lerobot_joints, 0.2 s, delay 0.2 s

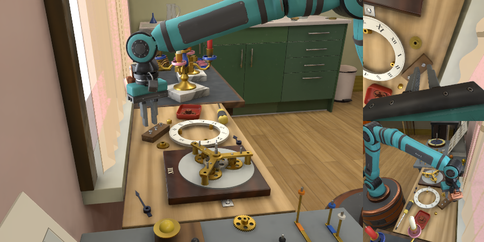R joints -8 23 85 0 72 52, 863 113 62, 0 0 -100, 70 72 0, 19. Camera 548 897 417, 24 -89 -39, -97 -25 -3
{"j1.pos": -8.0, "j2.pos": 22.5, "j3.pos": 84.9, "j4.pos": 0.0, "j5.pos": 72.3, "j6.pos": 52.1, "grip.pos": 17}

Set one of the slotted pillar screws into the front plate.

{"j1.pos": -8.0, "j2.pos": 23.0, "j3.pos": 85.9, "j4.pos": 0.0, "j5.pos": 71.0, "j6.pos": 51.9, "grip.pos": 17}
